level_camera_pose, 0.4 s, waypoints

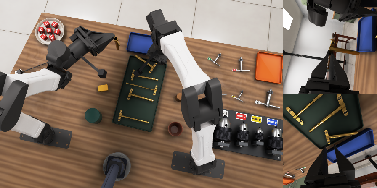R 53 896 326, 4 99 16, -83 -5 56, 24. L -107 772 373, 73 0 68, -1 100 0, 8. Camera 943, 0 98 21, 100 0 0
R513724331504599516417495556024 L473693343573500568499600500008

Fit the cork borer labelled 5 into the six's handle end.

R514730332501599514419492558024 L473693343573500568499600500000
